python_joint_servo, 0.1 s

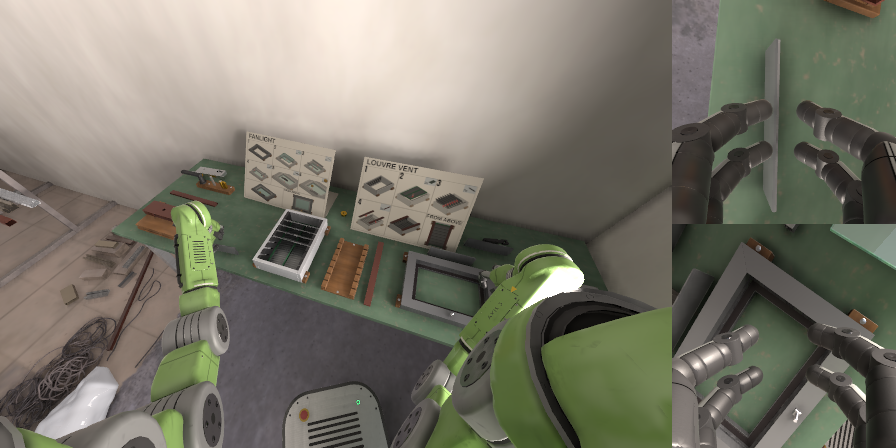R joints 56 -27 53 104 125 142 -118, 294 -510 139, 20 -30 -93, -98 -14 -17, 36, tips 18 -26 147, 18 26 147, -18 26 147, -18 -26 147. L joints 11 17 36 53 144 95 -60, 681 346 74, 40 20 -89, 87 -37 31, 17, tips 18 16 146, 18 -17 147, -18 -17 147, -18 16 147. Torso joints 751. Base. Camera 110 -14 744, 64 -12 -76, -18 -98 0
right.servo_j([0.975, -0.463, 0.928, 1.819, 2.182, 2.472, -2.052])
right.gripper.move(0.036)
right.move_thumb(0.018, -0.026, 0.147)
right.move_index(0.018, 0.026, 0.147)
right.move_middle(-0.018, 0.026, 0.147)
right.move_ring(-0.018, -0.026, 0.147)
left.servo_j([0.195, 0.291, 0.629, 0.922, 2.521, 1.663, -1.048])
left.gripper.move(0.017)
left.move_thumb(0.018, 0.016, 0.146)
left.move_index(0.018, -0.017, 0.147)
left.move_middle(-0.018, -0.017, 0.147)
left.move_ring(-0.018, 0.016, 0.147)
torso.move(0.751)
base.move(0.000, 0.000, 0.000)

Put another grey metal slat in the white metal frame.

right.gripper.move(0.035)
left.servo_j([0.194, 0.293, 0.599, 0.915, 2.538, 1.618, -1.023])
left.move_index(0.018, -0.016, 0.146)
left.move_middle(-0.018, -0.016, 0.147)
left.move_ring(-0.018, 0.016, 0.146)
